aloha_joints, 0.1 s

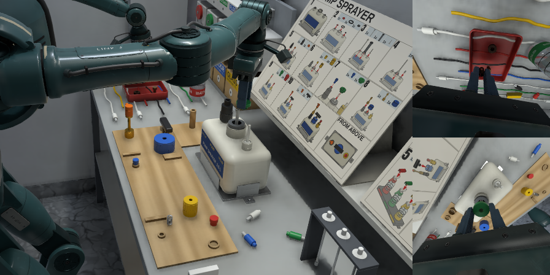R joints 93 5 -90 50 -88 92 -96, 584 -34 214, 0 0 -100, -61 -79 0, 35. L joints 88 73 -109 86 90 -59 5, 471 471 75, 17 -3 -99, 14 99 -1, 12. Torso joints 409. Base. Camera 119 -933 689, 33 80 -50, 94 -35 7
[1.536, 1.271, -1.906, 1.496, 1.579, -1.034, 0.089, 0.11, 1.615, 0.083, -1.570, 0.880, -1.541, 1.602, -1.683, 0.32, 0.409, 0.000, 0.000, 0.000]

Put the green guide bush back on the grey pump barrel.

[1.536, 1.272, -1.905, 1.497, 1.578, -1.034, 0.090, 0.09, 1.615, 0.083, -1.570, 0.881, -1.541, 1.602, -1.683, 0.27, 0.409, 0.000, 0.000, 0.000]
